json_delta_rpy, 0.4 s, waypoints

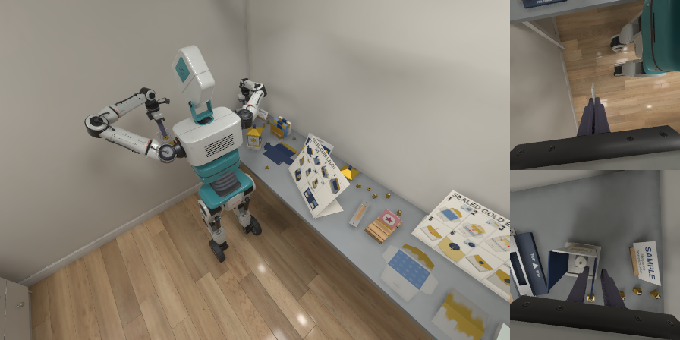R 513 -573 913, 0 0 -100, -30 -95 0, 29. L 342 171 1128, 0 0 -100, -100 0 0, 2. Base. Camera -864 358 1909, 56 -40 -72, -61 -79 -3

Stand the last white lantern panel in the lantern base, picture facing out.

{"right": {"position": {"x": -2.1, "y": 5.5, "z": 50.9}, "rotation": {"roll": -0.1, "pitch": -0.1, "yaw": 2.0}}, "left": {"position": {"x": 0.0, "y": 0.0, "z": 0.1}, "grip": 0.00}, "base": {"forward": -0.1, "left": 0.0, "turn_left": 0.0}}
